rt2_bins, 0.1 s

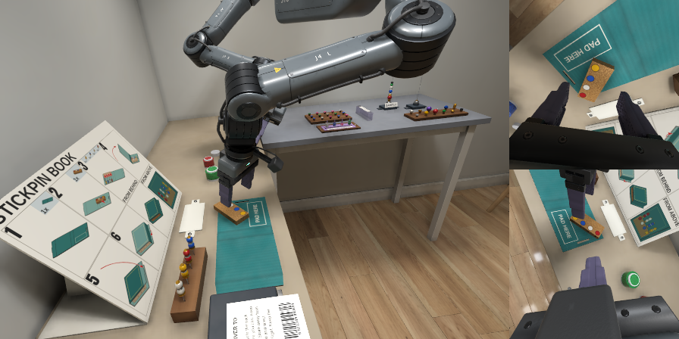R 345 67 160, 67 16 -72, 62 -65 44, 0. L 484 165 90, 1 -28 -96, 95 30 -8, 72. Base. Camera 748 651 453, -49 -73 -48, -80 59 -8

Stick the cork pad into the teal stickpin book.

0 122 129 125 125 125 135 255 130 120 122 144 128 117 60 128 128 128
